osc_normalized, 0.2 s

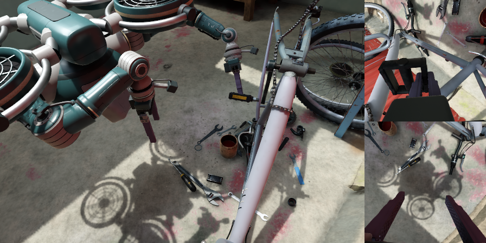R 292 38 566, 0 1 -100, 67 -74 -1, 80. L 362 408 476, 57 -40 -72, -33 69 -64, 9. Camera 729 -195 1095, -53 42 -73, 71 70 -12

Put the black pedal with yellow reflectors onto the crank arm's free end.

[0.000, 0.000, 0.000, 0.000, 0.000, 0.000, -1.00, 0.023, 0.009, 0.000, 0.010, -0.009, 0.013, 1.00]
